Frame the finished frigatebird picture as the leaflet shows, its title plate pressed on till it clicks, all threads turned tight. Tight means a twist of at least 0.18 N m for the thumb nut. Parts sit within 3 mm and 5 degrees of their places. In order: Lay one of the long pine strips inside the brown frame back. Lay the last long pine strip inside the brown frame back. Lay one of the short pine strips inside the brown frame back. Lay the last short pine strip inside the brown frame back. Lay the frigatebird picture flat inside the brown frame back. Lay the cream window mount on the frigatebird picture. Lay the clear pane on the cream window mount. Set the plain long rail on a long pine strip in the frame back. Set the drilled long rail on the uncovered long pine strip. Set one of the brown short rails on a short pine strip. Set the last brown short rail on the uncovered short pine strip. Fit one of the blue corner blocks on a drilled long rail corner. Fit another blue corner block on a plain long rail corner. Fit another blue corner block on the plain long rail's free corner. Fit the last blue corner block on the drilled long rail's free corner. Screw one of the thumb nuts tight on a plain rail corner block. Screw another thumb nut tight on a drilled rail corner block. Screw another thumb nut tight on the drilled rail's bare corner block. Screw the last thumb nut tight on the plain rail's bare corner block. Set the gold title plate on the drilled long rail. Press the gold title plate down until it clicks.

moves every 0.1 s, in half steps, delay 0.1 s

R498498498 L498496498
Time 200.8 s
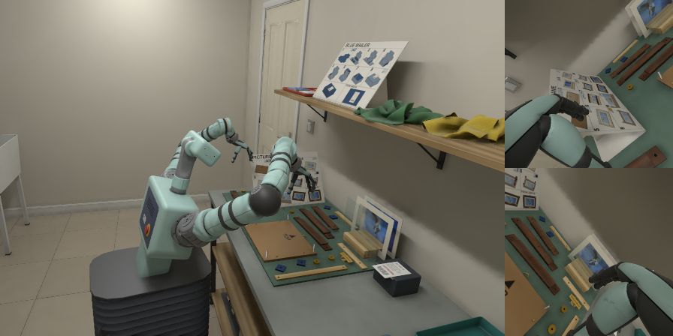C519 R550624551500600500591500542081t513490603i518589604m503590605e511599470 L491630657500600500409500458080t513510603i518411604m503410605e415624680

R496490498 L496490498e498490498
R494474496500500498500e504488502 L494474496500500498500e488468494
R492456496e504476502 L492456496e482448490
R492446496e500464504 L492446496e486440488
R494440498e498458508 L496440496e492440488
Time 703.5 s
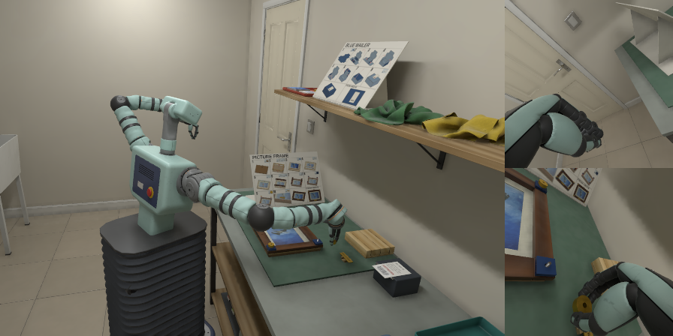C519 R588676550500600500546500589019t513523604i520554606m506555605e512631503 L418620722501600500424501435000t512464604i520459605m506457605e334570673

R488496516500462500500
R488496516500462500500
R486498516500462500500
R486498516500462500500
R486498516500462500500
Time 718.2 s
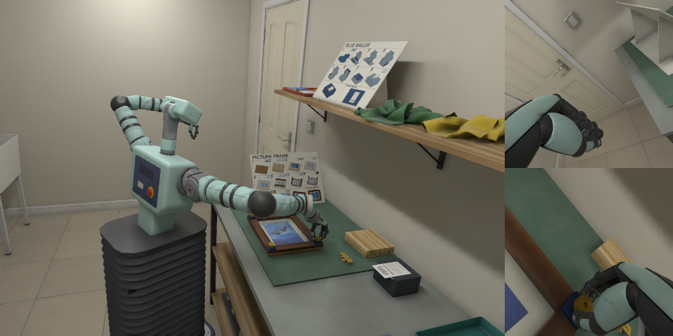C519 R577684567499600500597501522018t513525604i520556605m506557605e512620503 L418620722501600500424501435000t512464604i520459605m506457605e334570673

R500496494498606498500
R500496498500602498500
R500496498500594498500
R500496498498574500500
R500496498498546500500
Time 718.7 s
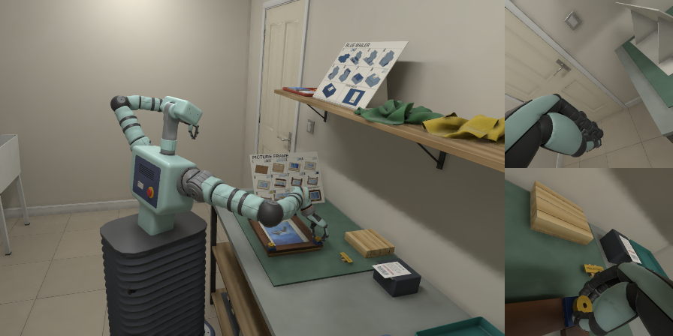C519 R578684567500600500579501439019t513524604i520555605m506556604e521633516 L418620722501600500424501435000t512464604i520459605m506457605e334570673

Rt500504500i500499500m500498500
R498494498500496498500t501500500i500501500m500501500
R498496498500474500500t501499500
R498498498500448500500t501499500i500502500m500502500
R498498498500424500500t500499500
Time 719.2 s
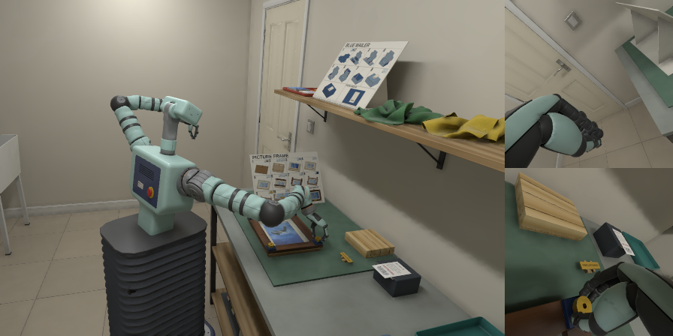C519 R578684567500600500586500449022t513522604i520556605m506558605e520632514 L418620722501600500424501435000t512464604i520459605m506457605e334570673

R498496498500408500500m500501500
R498496498500398500500m500499500
R496496498500394500500t499500499
R498496500502396500500e474458474
R498496500502402500500t500499500i500501500
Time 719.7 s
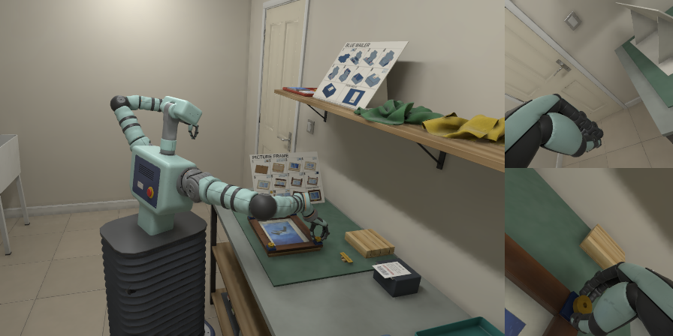C519 R577684567499600499592501538023t513522604i520557605m506558605e511619502 L418619722501600500424501435000t512464604i520459605m506457605e334570673

R502494500502406500500e492542486
R502494498502402500500
R500496496502396500500
R498496500502394498500
R496498502500392500500
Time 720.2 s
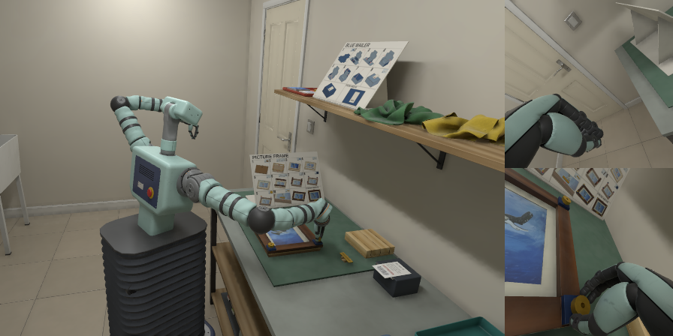C519 R578684566500600500524500597024t513521604i520558605m506558605e513636505 L418619721501600500424501435000t512464604i520459605m506457605e334570673

R496496502500392500500m500501500
R496496502500396500500t500499500i500501500
R496496502498404498500
R498494500496418498500i500497500m500497500
R498494498496444498500t500503500i500499500m500499500
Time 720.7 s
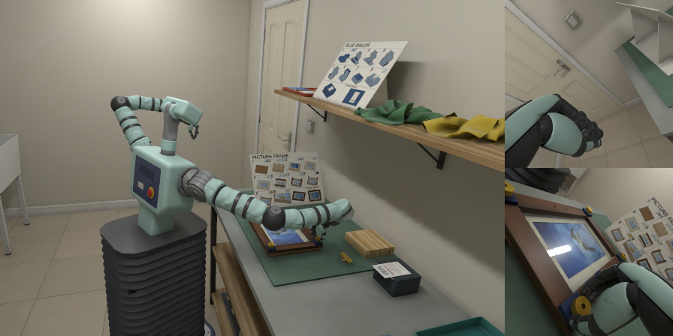C519 R578684567500600501437499578026t513520604i520558605m506558605e526641529 L418620722501600500424501435000t512464604i520459605m506457605e334570673

R498494498496470500500t500508499i499497500m500498500
Rt500510498i499497499m499497499
hold
Rt500509498i500496499m500497499
hold
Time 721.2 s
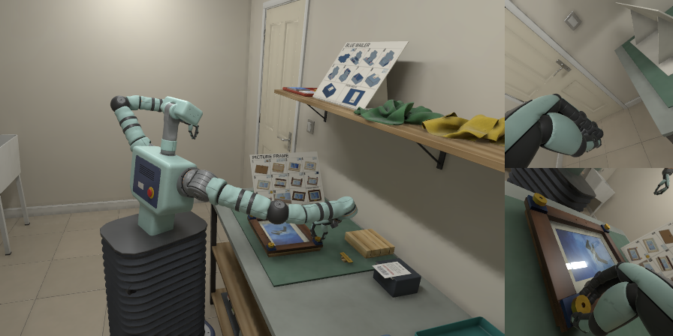C519 R578684566500600500428500569020t513523604i520556605m505555604e527640534 L418619721501600500424501435000t512464604i520459605m506457605e334570673

hold
R496496502500508498500
R496496500500518498500
R496496500500540500500
R496496500500564500500
R496496500500586500500
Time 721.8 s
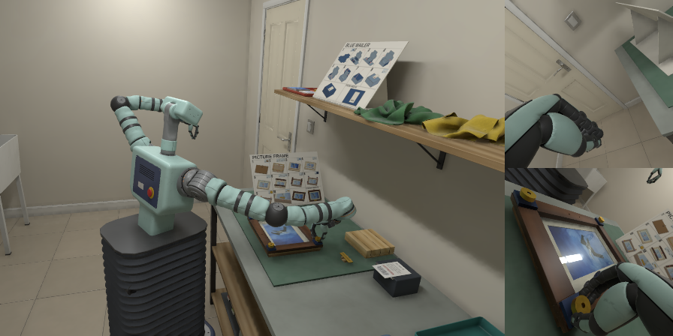C519 R578684566500600499445501584020t512523604i520555605m506555604e524641524 L418619722501600500424501435000t512464604i520459605m506457605e334570673

R498496500502600500500t503509498
R498496500502604498500
R498496500500604498500
R498496500500604498500
R498496500502604498500
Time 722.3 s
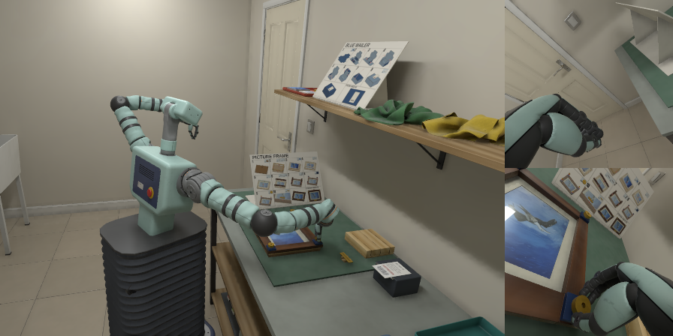C519 R578684566500600498535502593020t513523604i520555605m506555604e511631502 L418619721501600500424501435000t512464604i520459605m506457605e334570673

R496496502502598498500
R494496502502592500500
R496496502502596500500
R500496500502602498500m499495498
R500496500502606498500
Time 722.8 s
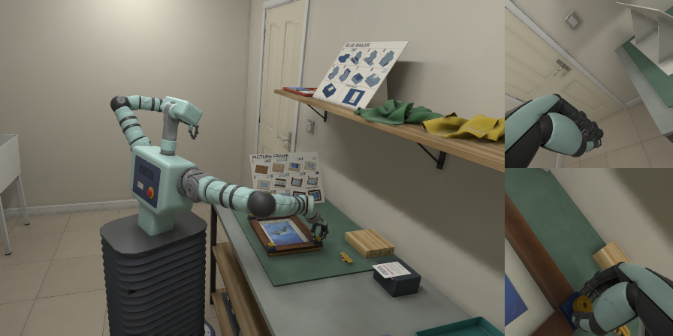C519 R577684566499600499596501528019t512524604i520555605m506557605e512620503 L418620722501600500424501435000t512464604i520459605m506457605e334570673

R500496500500608498500
R500496500498602500500
R500494500498592500500
R500494502498568500500
R498496500498540500500t501507498m501497499
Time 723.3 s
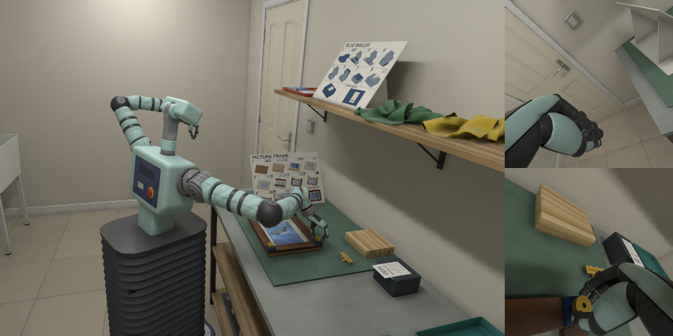C519 R578684567500600501581500441019t513524604i520555605m505556604e521633516 L418620722501600500424501435000t512464604i520459605m506457605e334570673

R498494500498514500500t501503500i500499500m500499500
R498494500498492500500t501500500i500501500m499500500
R498496500500468500500t500499500m499501500
R498496500500444502500t500498500i500502500m500501500
R498496500500420502500t500499500
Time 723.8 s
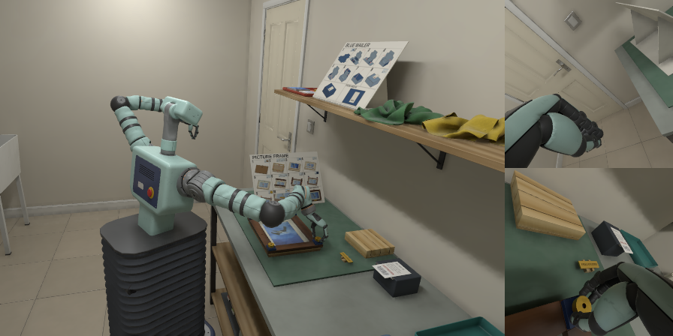C519 R578684567500600500584500446021t513523604i520556605m504557605e519632513 L418620722501600500424501435000t512464604i520459605m506457605e334570673

R498498498500404500500i500501500
R498498498500396500500
R498496498500394500500
R498496500502398500500e478464478
R498496500502406500500t500499500
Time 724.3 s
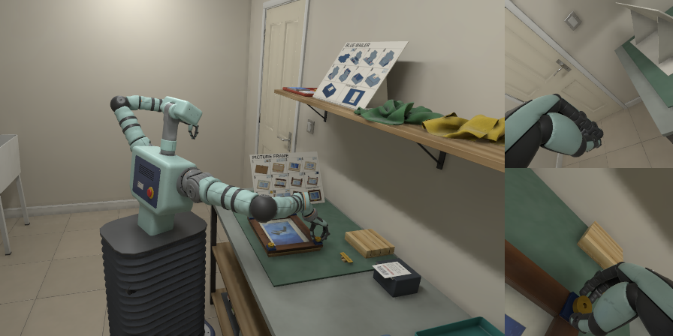C519 R577684567499600499594501534023t513522604i520557605m505558605e511619502 L418620722501600500424501435000t512464604i520459605m506457605e334570673

R502496498502408500500i500501500e492550488
R502498496502402500500t500499500
R500496498502396500500t500499500
R498496500500394500500m500501500
R496498502500394500500m501501500
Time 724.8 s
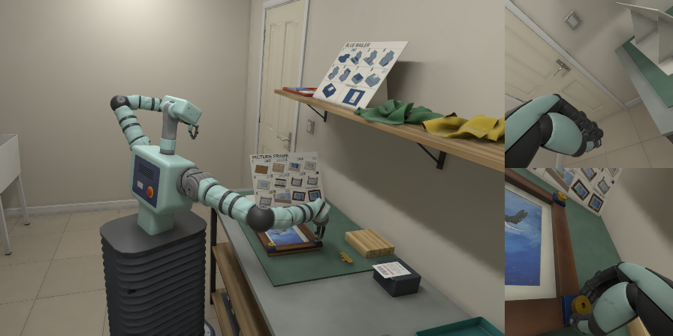C519 R578684566500600500530500596025t513520605i520558605m505558605e513636506 L418619721501600500424501435000t512464604i520459605m506457605e334569674

R496496502500392500500t499500500
R496494502500396500500i500501500
R498494500498404500500
R498496500496424498500i500496501m500496501
R498496500496452498500t500504499i499499500m500499500
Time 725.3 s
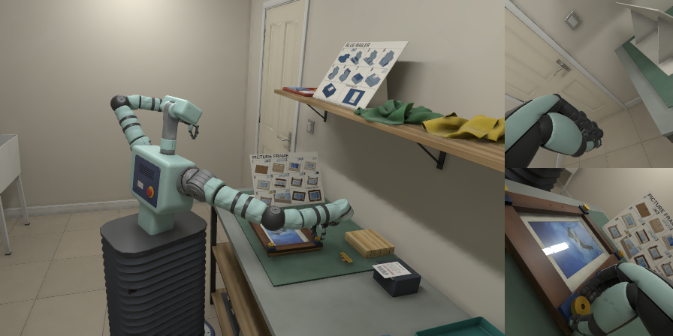C519 R578684567500600502440498580026t513520605i520559605m506558605e526640530 L418620722501600500424501435000t512464604i520459605m506457605e334569673

R498496498496478500500t501509498i499497499m500497499
R498496496498502500500t501512498i499496499m500497499
R496496498498526500500m500497499
R496496500498550500500
R496496500500574500500
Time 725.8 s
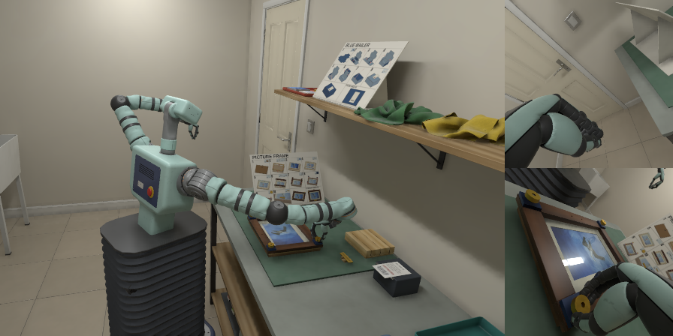C519 R578684567500600500439500579019t512523604i520555605m505555604e525640527 L418619722501600500424501435000t512464604i520459605m506457605e334569673

R496496500500592498500
R496496500500602498500t504509498
R496496500500606498500
R496496500502606500500t504510498i500496499m500497500
R496496502502606498500
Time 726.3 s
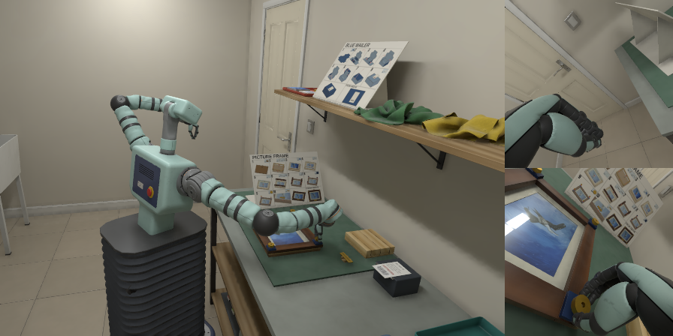C519 R578684566500600498524502597018t511524604i520556605m505555604e512634504 L418619721501600500424501435000t512464604i520459605m506457605e334569673

R496496504500604498500i499495499
R494496504502598500500t504508498i499496499m500498499
R494496504502594500500t504507498i499497499m500499499
R496496504502598498500t504505499i500498500m499500500
R498496504502604496500t504503499
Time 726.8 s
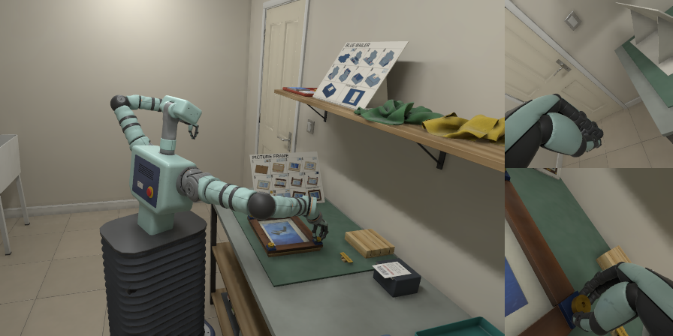C519 R578684566498600499592502539018t511524604i520556605m505555605e512619503 L418620722501600500424501435000t512464604i520459605m506457605e334569674

R498496502500606496500t505507498i500496499m500498499
R498496504500604498500t505509498
R498494504500598498500t504508498
R500494504498584498500t504509498i499495499m500498500
R500494502498558498500t504509498
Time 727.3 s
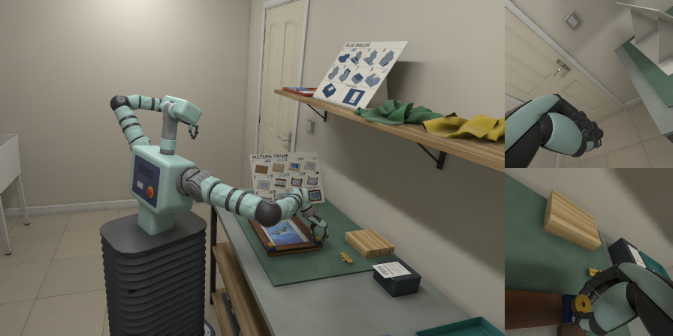C519 R577684566499600501586501448018t512524604i520556605m505555604e520633515 L418620722501600500424501435000t512464604i520459605m506457605e334569673

R498494502498532498500t504510498
R498494500498514498500m500497499
Rt503508498
Rt503506499i499496499m500498499
Rt502503499i499497499m500500499
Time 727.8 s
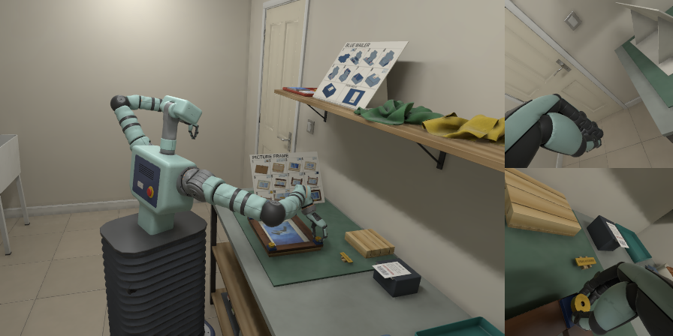C519 R577684567500600499573500431019t513524605i520556606m505555605e522634519 L418619722501600500424501435000t512464604i520459605m506457605e334569673

R500496500500498500500t501502500i500498500
R498496500500492500500t500501500i500499500m500499500
R498494500500480500500t501500500i500501500m500500501
R498496500502456500500t500499500i500501500m500501501
R498498498502434500500t500498500i500502500m500502500
R498496498500414500500t500498500i500502500m500503500
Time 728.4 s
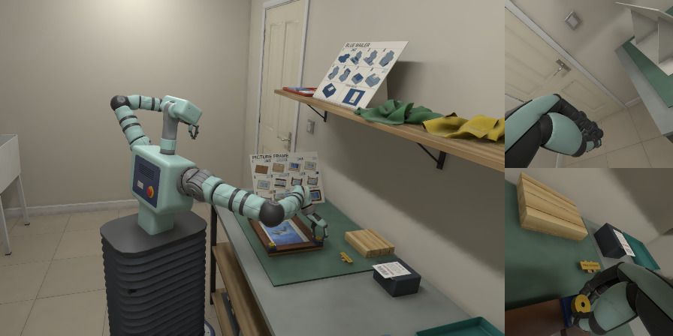C519 R578684567500600500587500451022t513523605i520558606m505556606e518631512 L418620722501600500424501435000t512464604i520459605m506457605e334569673

R498496500500400500500t500498500i500503500m500503500
R498496500502396500500i500501500
R496498500502396500500t500498500
R498498498500398500500e482472484
R500496498500404500500e490524486
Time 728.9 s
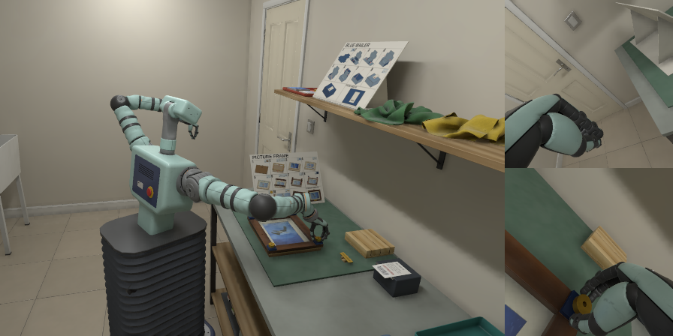C519 R577684567499600499591501541027t513520605i520560606m505560606e511619502 L418619722501600500424501435000t512464604i520459605m506457605e334570673

R502494498502402500500e496576494 Le500500500
R500496498502396500500
R498500498502394500500
R498496502500394500500
R496498504500394500500
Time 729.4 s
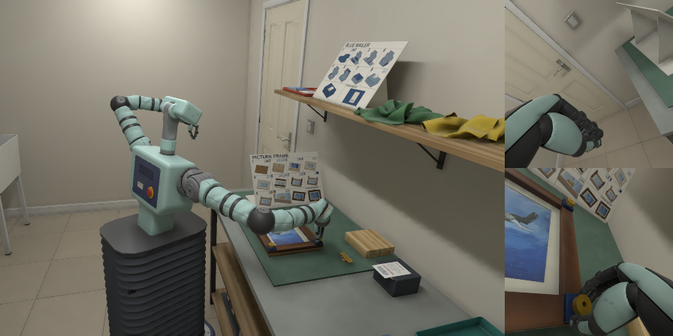C519 R578684566500600500520500598028t513519605i520560606m505559606e515638508 L418619721501600500424501435000t512464604i520459605m506457605e334570673

R496496502500394500500
R496494500498400500500
R496494500498410498500t500503500i500496500m500497500
R498494498496436498500t500504499i500497499m500498499
R498494498496466500500t500508499i500495499m500496499
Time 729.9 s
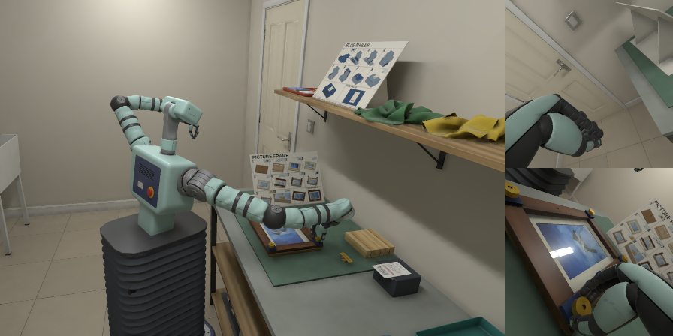C519 R578684567500600502435499576026t513520605i520558606m505558606e526640532 L418620722501600500424501435000t512464604i520459605m506457605e334570673

R496496498496492500500t501511497i499495498m500496498
R496496498496512498500m500497499
R496496498496538500500t501510497m500497499
R496496498498564500500t501510498
R496496500498586500500i500497500
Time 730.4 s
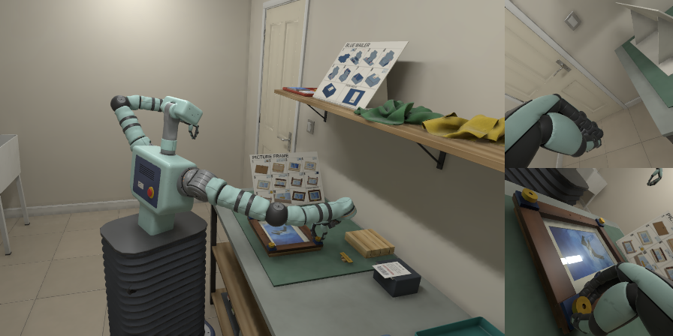C519 R578684567500600500444500583020t512522604i519555604m505555604e524641525 L418619722501600500424501435000t512464604i520459605m506457605e334570673

R496494498498600500500
R496494498500606498500
R498496500500606498500
R498496500500606498500
R498496500500606498500
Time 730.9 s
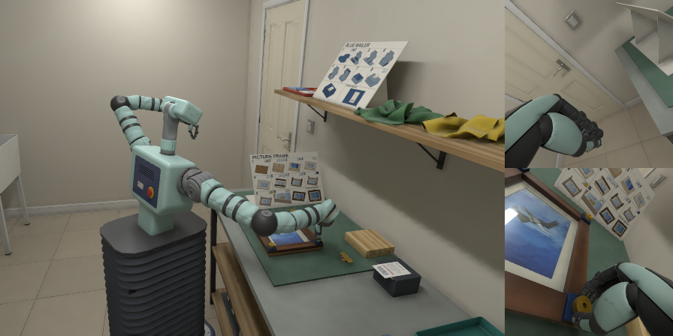C519 R578684566499600499533501594019t512524604i520555605m505556605e511632503 L418619721501600500424501435000t512464604i520459605m506457605e334570673

R496496500500600498500
R494498500502594500500
R496498500502594500500
R498496500500600498500t502507498i499495498
R498496498500604498500
